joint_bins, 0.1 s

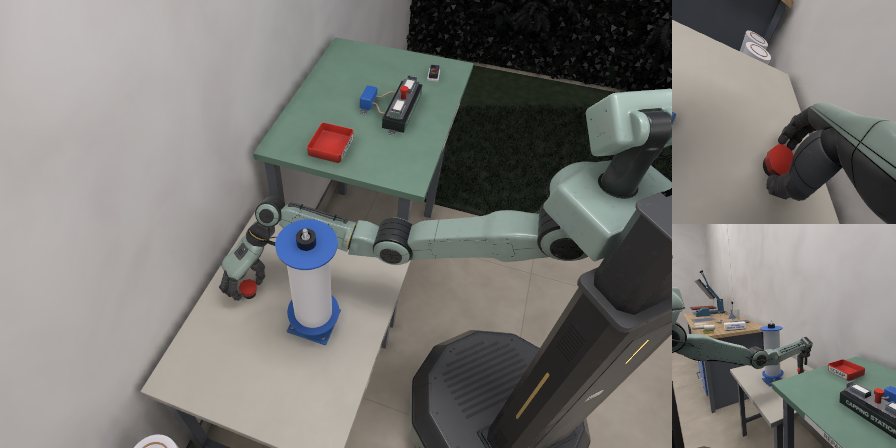R joints -49 59 39 30 -76 -55, 495 656 38, 0 0 -100, -22 98 0, 56, tips 19 19 149, 30 94 150, 8 95 150, -13 49 80. Torso joints 339. Base. Camera -367 730 1300, 59 -25 -77, -40 -91 -2

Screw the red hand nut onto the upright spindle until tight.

128 128 128 128 128 128 107 128 129 128 128 126 128 128 126 128 128 128 128 128 128 128 128
